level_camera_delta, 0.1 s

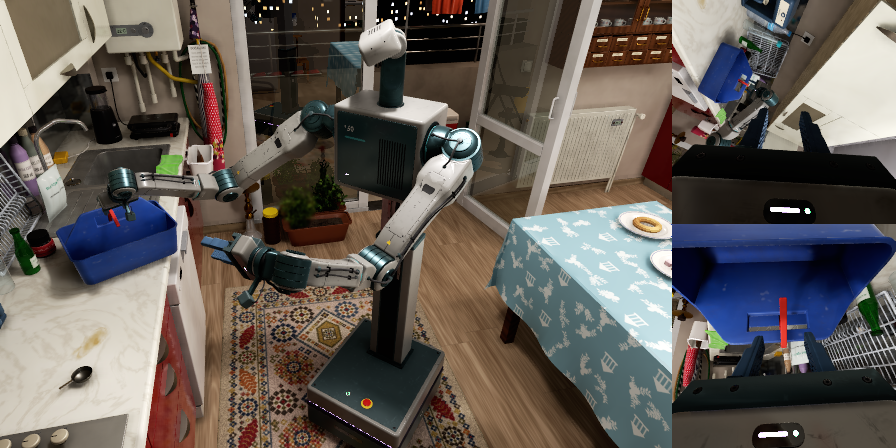R -726 769 1299, -49 71 50, -72 -1 -69, 50. L -271 590 822, -88 7 47, -24 -92 -31, 40. Camera 1012, 0 54 84, 100 0 0

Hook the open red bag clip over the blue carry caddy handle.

R497463496500500500500 L500500500
